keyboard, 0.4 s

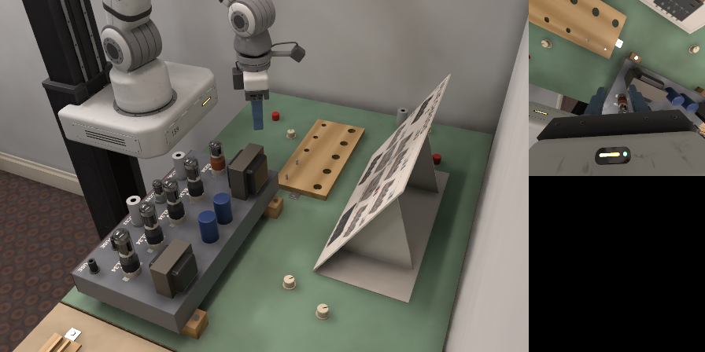R -47 577 922, -2 100 -1, 7 0 -100, 44. Base. Camera 795, -3 62 78, 100 6 0

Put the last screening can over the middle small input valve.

> d79 f14 w55 q11
